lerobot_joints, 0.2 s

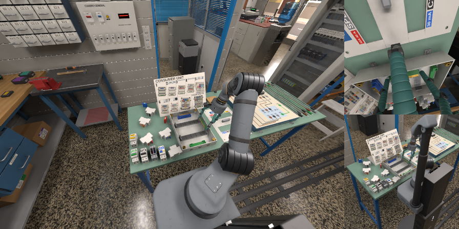R joints 68 -38 40 96 0 62 3, 463 -268 46, 0 27 -96, -88 -46 -13, 117. Torso joints 760. Base. Camera 16 145 733, 65 -21 -73, -30 -95 0
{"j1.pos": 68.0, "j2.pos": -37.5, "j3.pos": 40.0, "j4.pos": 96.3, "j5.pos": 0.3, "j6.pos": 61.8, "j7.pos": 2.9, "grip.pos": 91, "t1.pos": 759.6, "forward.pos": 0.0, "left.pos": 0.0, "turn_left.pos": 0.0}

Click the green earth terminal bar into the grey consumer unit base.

{"j1.pos": 68.1, "j2.pos": -37.2, "j3.pos": 41.5, "j4.pos": 95.9, "j5.pos": 0.9, "j6.pos": 60.5, "j7.pos": 2.5, "grip.pos": 89, "t1.pos": 759.6, "forward.pos": 0.0, "left.pos": 0.0, "turn_left.pos": 0.0}
